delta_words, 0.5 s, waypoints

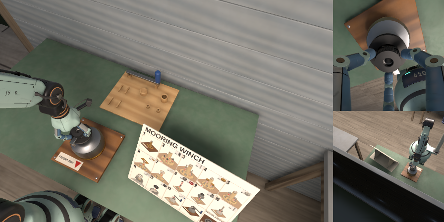R -319 689 314, 0 100 1, 19 1 -98, 53, tips 0 -35 146, 29 17 146, -30 18 146. Base. Camera 867, 3 86 51, 100 -4 0

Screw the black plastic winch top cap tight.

R right 0 ccw 59 open 2t500499500i502501500m499500500 B500500500
